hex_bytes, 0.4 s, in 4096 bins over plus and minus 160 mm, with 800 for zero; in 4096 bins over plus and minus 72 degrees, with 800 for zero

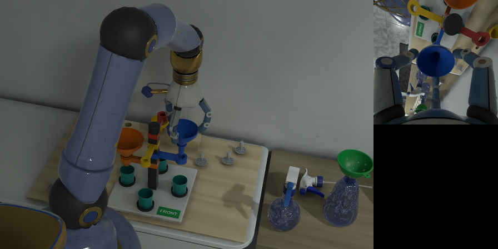R 35 893 1117, 1 100 0, 40 -1 92, 77, tips 0 -47 146, 40 23 146, -40 23 146. Base. Camera 1140, 3 62 78, 100 -5 0

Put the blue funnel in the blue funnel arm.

80C81299180A7FA8008FB800800800800800800800800800800800800
